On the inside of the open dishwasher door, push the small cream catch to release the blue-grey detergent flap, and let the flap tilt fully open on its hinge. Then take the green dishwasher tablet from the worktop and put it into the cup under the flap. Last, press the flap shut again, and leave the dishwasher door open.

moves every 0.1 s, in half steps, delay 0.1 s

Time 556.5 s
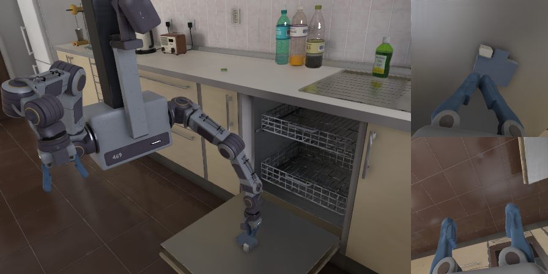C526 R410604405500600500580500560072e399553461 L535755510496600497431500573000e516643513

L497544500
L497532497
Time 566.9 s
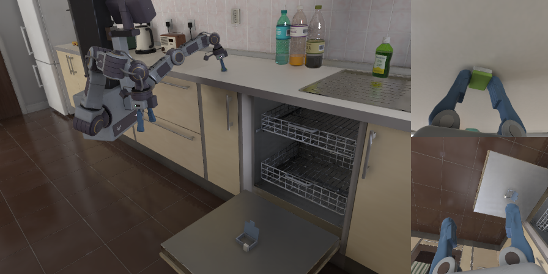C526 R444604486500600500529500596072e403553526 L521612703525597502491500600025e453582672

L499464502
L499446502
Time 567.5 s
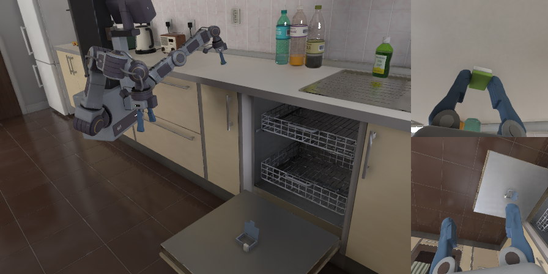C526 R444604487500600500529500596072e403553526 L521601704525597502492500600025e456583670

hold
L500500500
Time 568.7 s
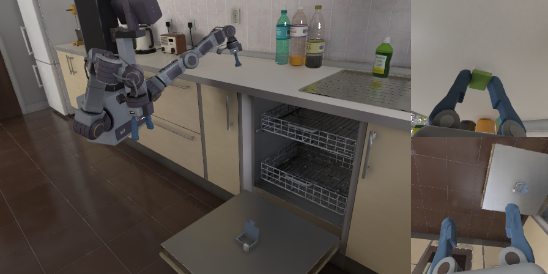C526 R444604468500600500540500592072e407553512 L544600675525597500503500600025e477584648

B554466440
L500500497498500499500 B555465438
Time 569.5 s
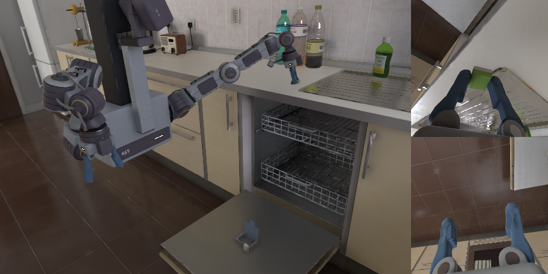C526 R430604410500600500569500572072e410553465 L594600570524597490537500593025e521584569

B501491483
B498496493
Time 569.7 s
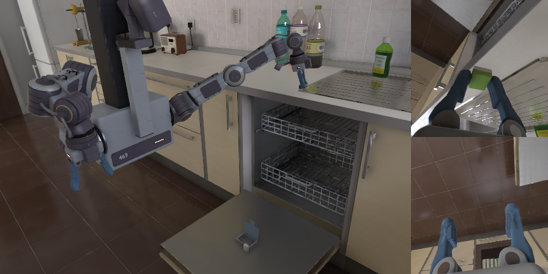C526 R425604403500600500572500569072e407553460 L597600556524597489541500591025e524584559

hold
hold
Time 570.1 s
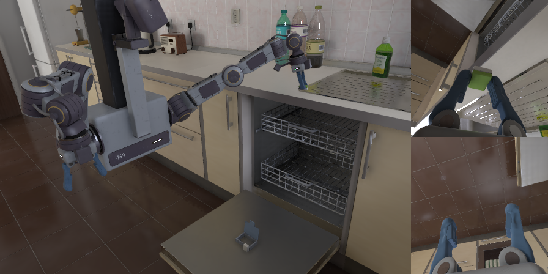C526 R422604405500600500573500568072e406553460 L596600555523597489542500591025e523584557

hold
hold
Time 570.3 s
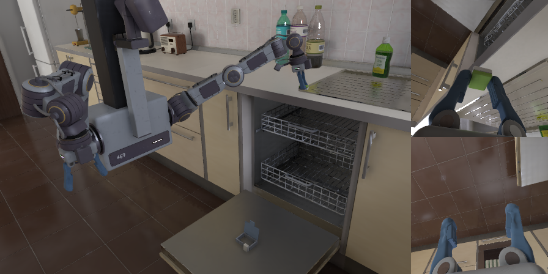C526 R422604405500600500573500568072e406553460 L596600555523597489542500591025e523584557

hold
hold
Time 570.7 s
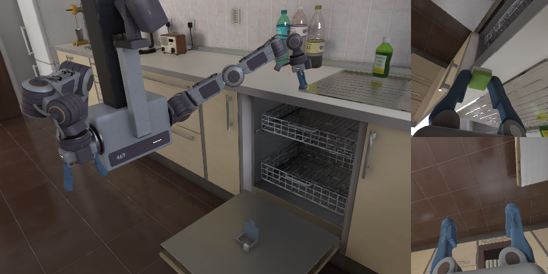C526 R422604405500600500573500568072e406553460 L596600555523597489542500591025e523584557

L471514445503484508500e461432484
L454532422502478513500e444414467
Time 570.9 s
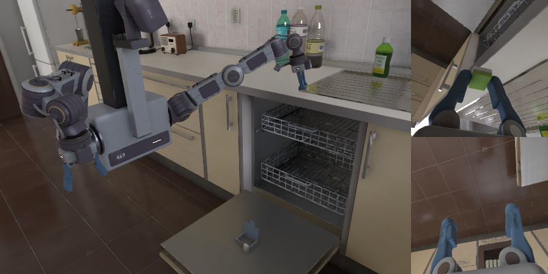C526 R422604405500600500573500568072e406553460 L596601554523597490541500591025e522582557

L444556419502472513500e442420451
L444582430502470513500e446438440
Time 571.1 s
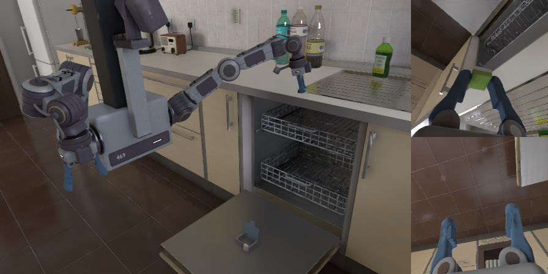C526 R422604405500600500573500568072e406553460 L592603547520598492535500594025e518574554

L448600444502470510500e456458435
L455612460502470507500
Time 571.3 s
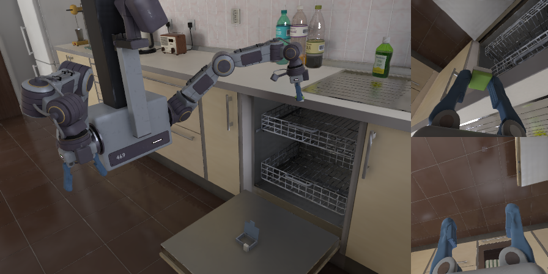C526 R422604404500600500573500568072e406553460 L587610540517598495527500596025e513568549

L460618470503472503500
L461622474503472503500
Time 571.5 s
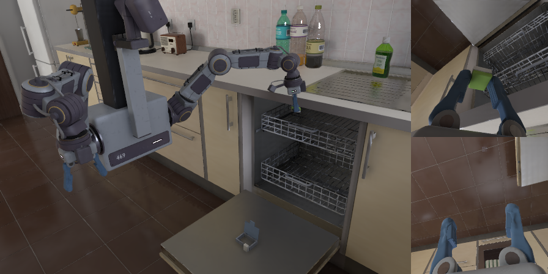C526 R422604404500600500573500568072e406553460 L583619536515599497518500598025e510566543

L460622476503472503500
L457620476504472501500
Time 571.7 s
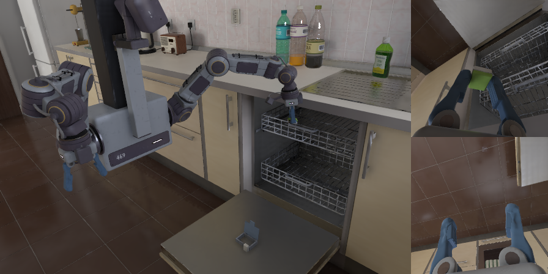C526 R422604405500600500573500568072e406553460 L580630533515599499509499600025e508565538

L456620477503474500500
L456620477503474500500
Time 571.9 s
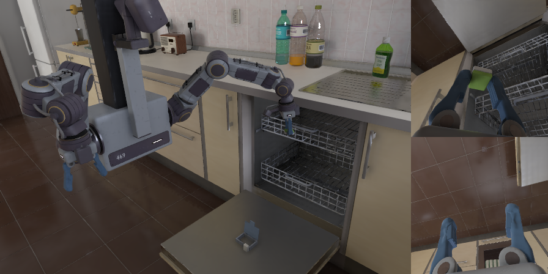C526 R422604405500600500573500568072e406553460 L576641531514599502500498600025e508567533

L455620479503474500500
L452618479503474500500
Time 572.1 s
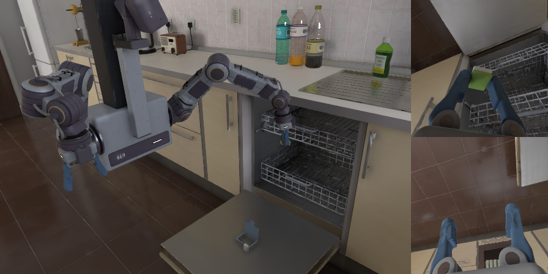C526 R422604404500600500573500568072e406553460 L572652529514599504492497600025e509569529

L451618481503474497500e513544452
L448618481503474497500
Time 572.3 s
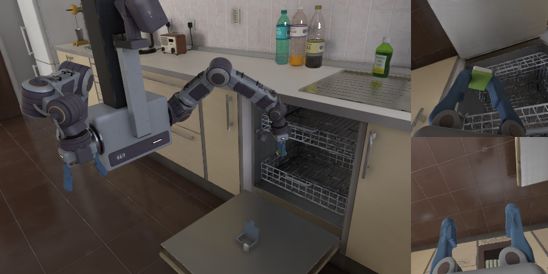C526 R422604405500600500573500568072e406553460 L567666527513599507482496598025e511574523

L448618481503474497500
L446618482500474497500
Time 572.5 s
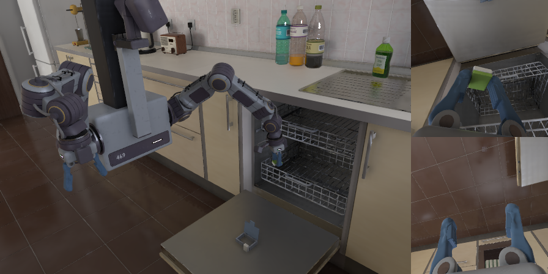C526 R422604404500600500573500568072e406553460 L563677525514599509474495596025e512579519

L446616482500476497500
L444616482500476497500
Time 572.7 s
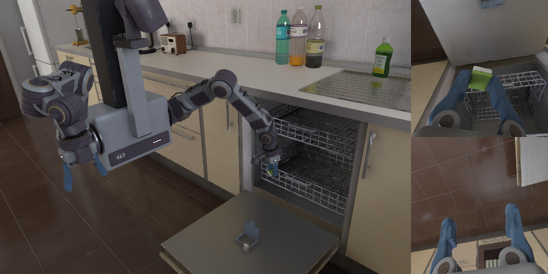C526 R422604404500600500573500568072e406553460 L559685524514599510468495594025e513582517

L444616482501476496500
L441616483500474494500
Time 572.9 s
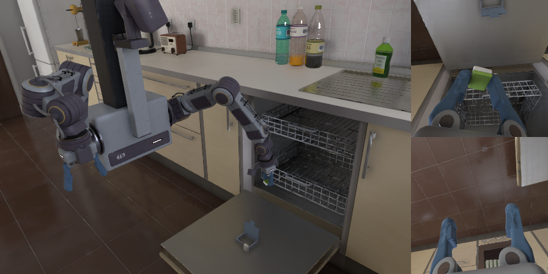C526 R422604405500600500573500568072e406553460 L554695522514598511461495592025e514588515

L441614485500474494500
L438614486500474494500
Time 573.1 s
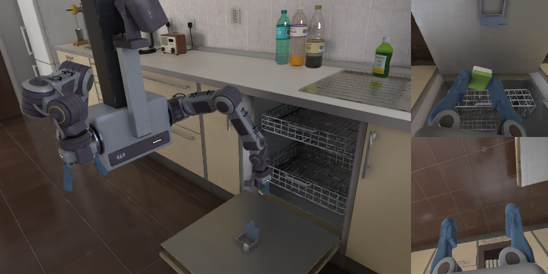C526 R422604404500600500573500568072e406553460 L549706521514598513453495588025e515596512

L438614486500476494500
L437614487498476493500
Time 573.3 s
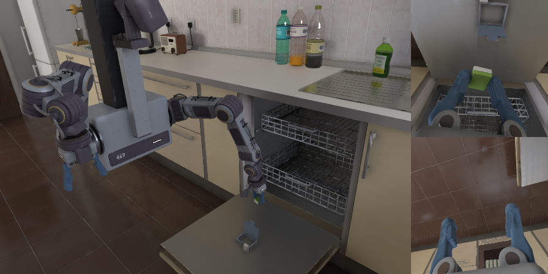C526 R422604405500600500573500568072e406553460 L544716519515598514446496584025e516604509

L437612487497476495500e480602483
L444614488497480495500
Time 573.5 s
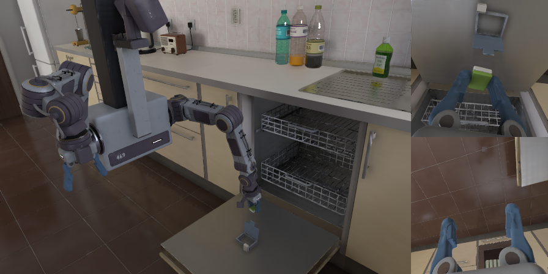C526 R422604404500600500573500568072e406553460 L538726518515598515440497580025e515613508

L452614487498484496500
L467598489
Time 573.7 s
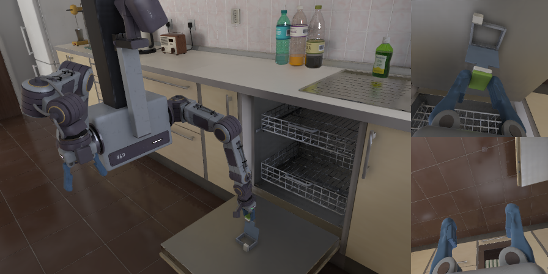C526 R422604404500600500573500568072e406553460 L533736517516597516434498575025e513623506

L481576491498496499500
L493544496
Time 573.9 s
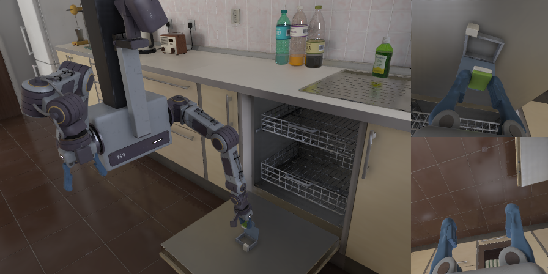C526 R422604404500600500573500568072e406553460 L529746516516597516431499573025e510633507

hold
hold
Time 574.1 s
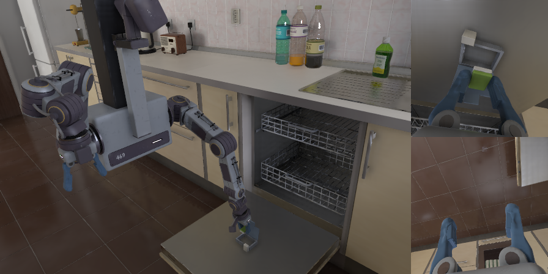C526 R422604405500600500573500568072e406553460 L528752516516597516431500572025e509638508

hold
hold
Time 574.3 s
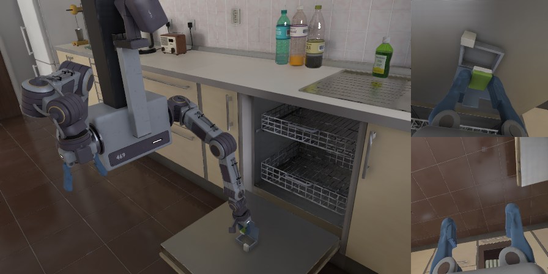C526 R422604404500600500573500568072e406553460 L529752516516597516431500573025e509638508

hold
L506522502
L509542508
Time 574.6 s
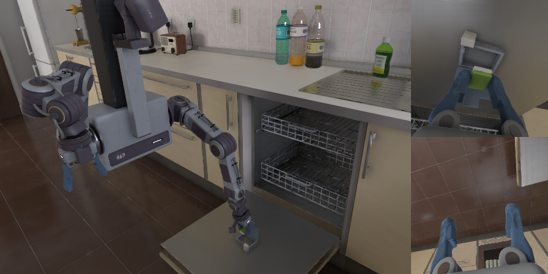C526 R422604404500600500573500568072e406553460 L529752516516597516431500573025e509638508

L511556512501500498500
L509556511500500497500
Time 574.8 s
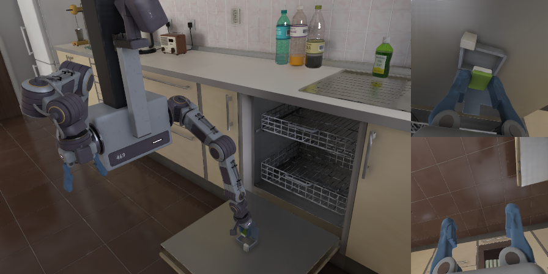C526 R422604404500600500573500568072e406553460 L530757516516597516431499572025e508642510

L508550507
L503544503
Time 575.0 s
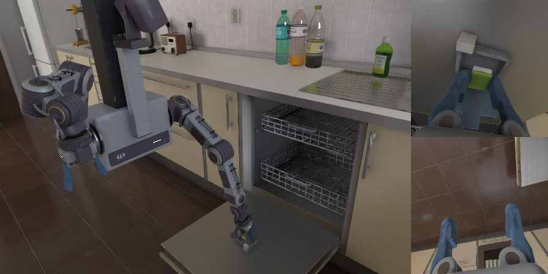C526 R422604405500600500573500568072e406553460 L531762517517597517431500572025e506648513

L500538500
L498536499
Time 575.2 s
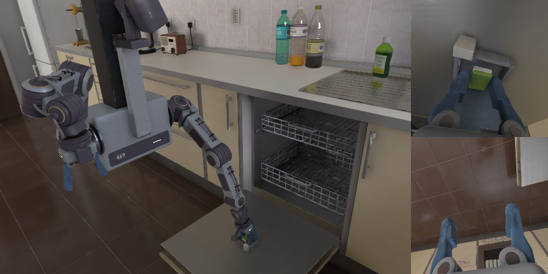C526 R422604404500600500573500568072e406553460 L531765517517597516431500572025e504653516

L498530499
L498522499
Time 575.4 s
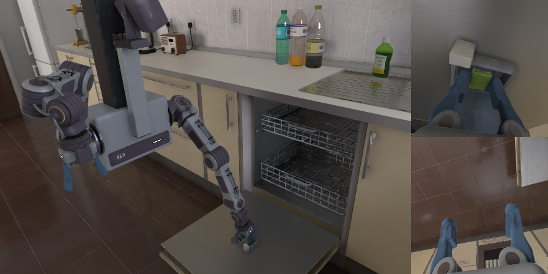C526 R422604404500600500573500568072e406553460 L531769517517597516431500572025e502657518

hold
hold
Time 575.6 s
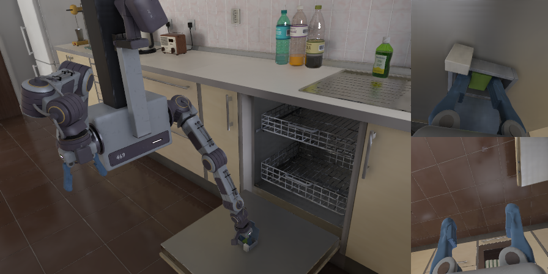C526 R422604405500600500573500568072e406553460 L531770517517597516431500572025e499661521

hold
hold
hold
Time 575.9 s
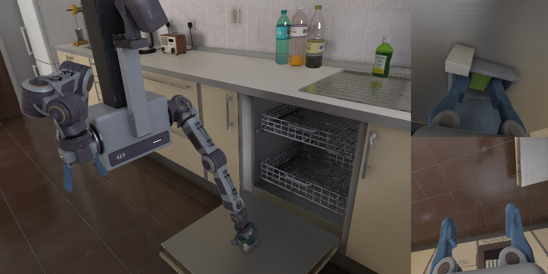C526 R422604404500600500573500568072e406553460 L531770517517597516431500572025e499661521

L499500502500500500510
L499500502500500500508
hold
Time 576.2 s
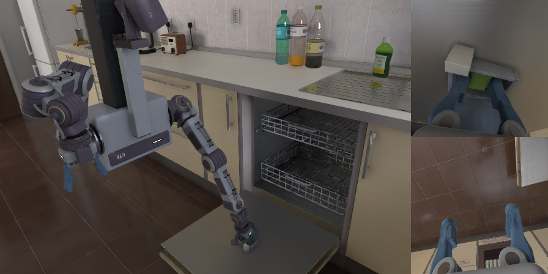C526 R422604404500600500573500568072e406553460 L531770517517597516431500572025e499661521

hold
hold
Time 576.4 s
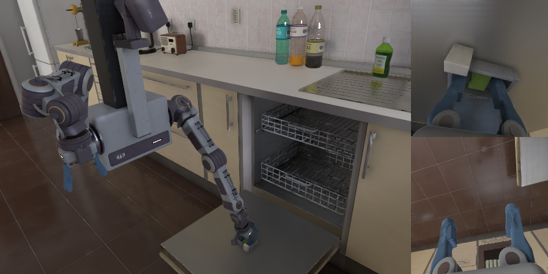C526 R422604404500600500573500568072e406553460 L531770517517597516431500572033e499661521

hold
L501494498
L503480500
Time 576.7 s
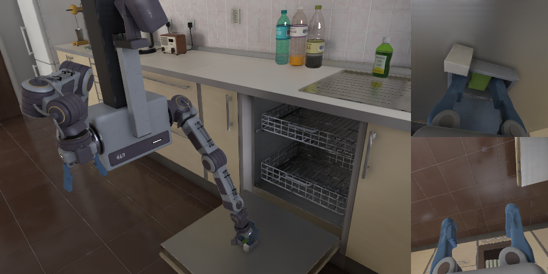C526 R422604405500600500573500568072e406553460 L531770517517597516431500572033e499661521

L503468500
L503458500
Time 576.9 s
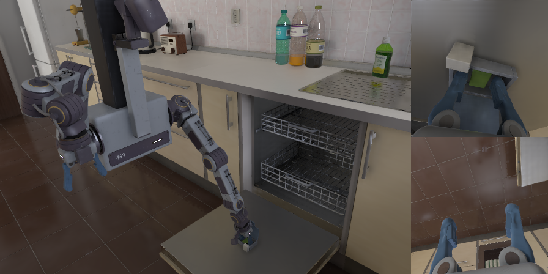C526 R422604405500600500573500568072e406553460 L531768517517597516431501573033e502657518

L502448501
L499434502
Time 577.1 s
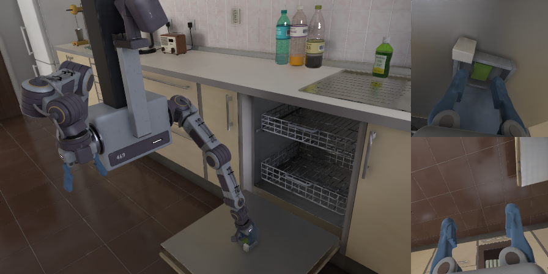C526 R422604404500600500573500568072e406553460 L531765517518597516431501573033e503654517

L500428503e530420463
L502434501e522430469
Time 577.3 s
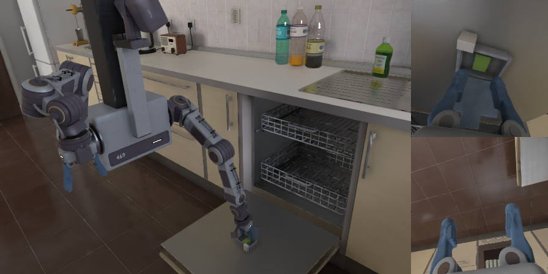C526 R422604405500600500573500568072e406553460 L531757517518597515431501573033e508644512

L502454501502498501500e513452479
L500476500
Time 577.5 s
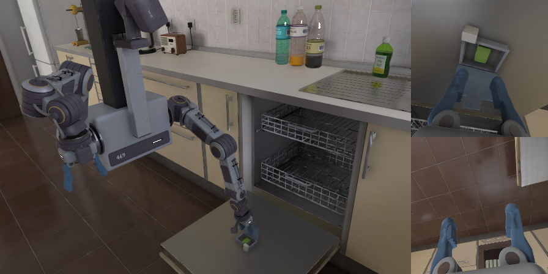C526 R422604404500600500573500568072e406553460 L531753517518597515431501573033e509641510

hold
hold
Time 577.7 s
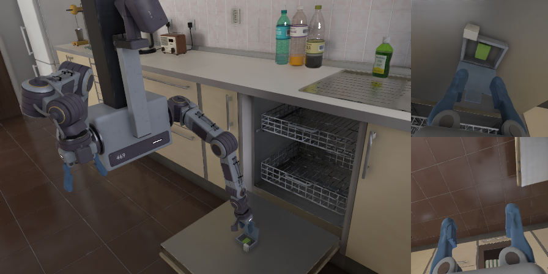C526 R422604404500600500573500568072e406553460 L531751517517597516431500572033e510638509

hold
L507480514502502501467
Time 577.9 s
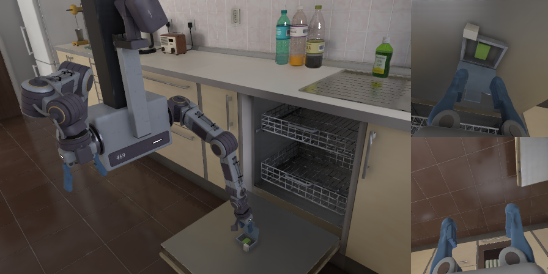C526 R422604405500600500573500568072e406553460 L531751517517597516431500572033e510637509

L515462529
L528460541
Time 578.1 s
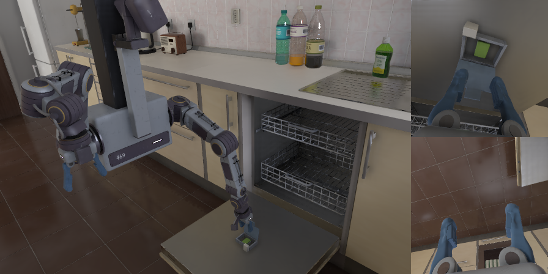C526 R422604404500600500573500568072e406553460 L531749519517597516431500572033e510637509

L540472546
L547486549
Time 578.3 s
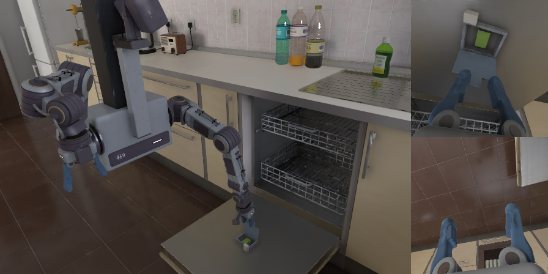C526 R422604404500600500573500568072e406553460 L534745522517597516431500573021e513633509

L548498548
L541512541
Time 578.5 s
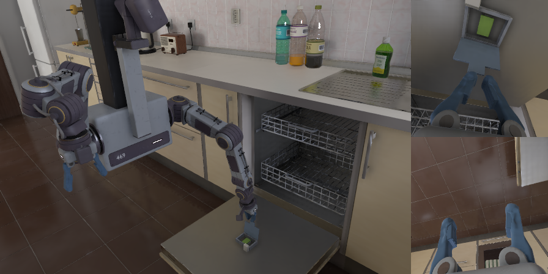C526 R422604404500600500573500568072e406553460 L539745528517597516431499573000e516632514

L532524531
L517532515
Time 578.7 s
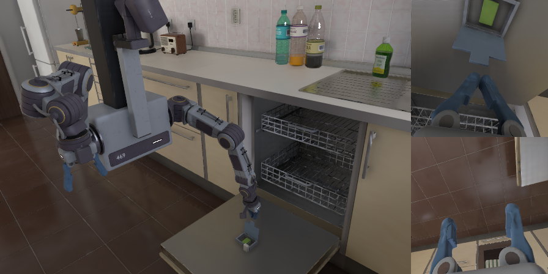C526 R422604405500600500573500568072e406553460 L542746530516597517431499573000e517633515

L500536500
L479528482
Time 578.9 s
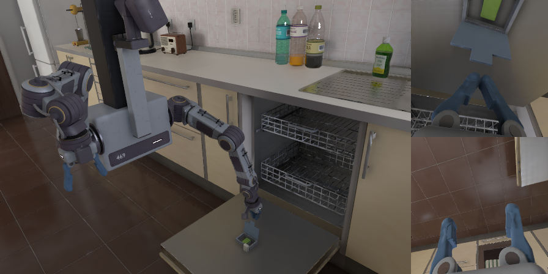C526 R422604405500600500573500568072e406553460 L543749532516597517431499573000e517636517

L465516467
L456506459
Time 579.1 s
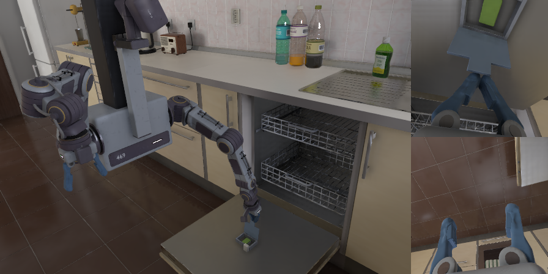C526 R422604405500600500573500568072e406553460 L541751530516597517431499573000e516639518

L453504456
L453510456
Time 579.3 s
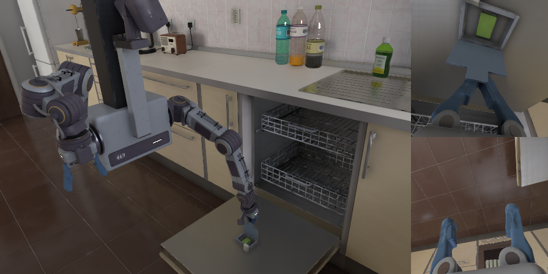C526 R422604404500600500573500568072e406553460 L537752526517597517431499573000e514639515

L455518458
L459528462
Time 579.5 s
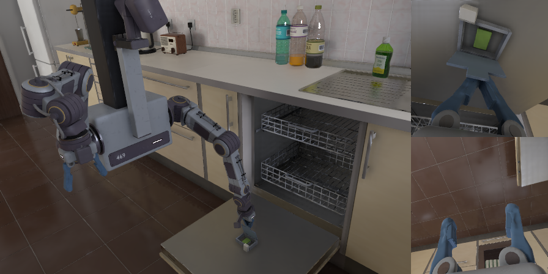C526 R422604404500600500573500568072e406553460 L533753522517597517431499573000e512639513

L462536467
L470542474
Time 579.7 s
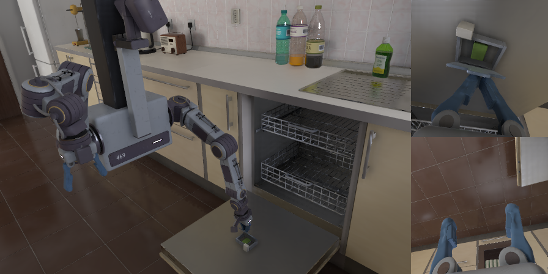C526 R422604404500600500573500568072e406553460 L529756518517597517431499573000e508643511

L476544479
L483540485
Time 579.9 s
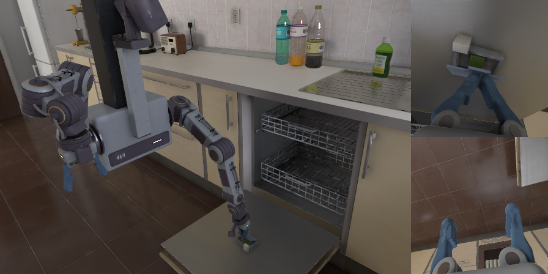C526 R422604404500600500573500568072e406553460 L527759516517597517431499573000e507645511

L491534489497500500500
L495524493
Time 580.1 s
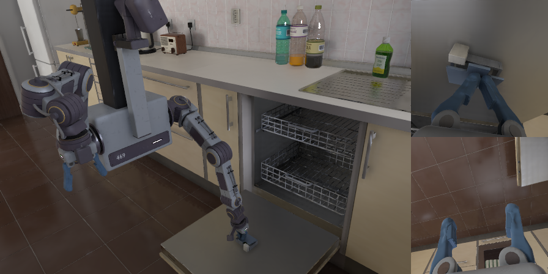C526 R422604405500600500573500568072e406553460 L526763515516597517431499573000e504649512

L497516497
L498510499
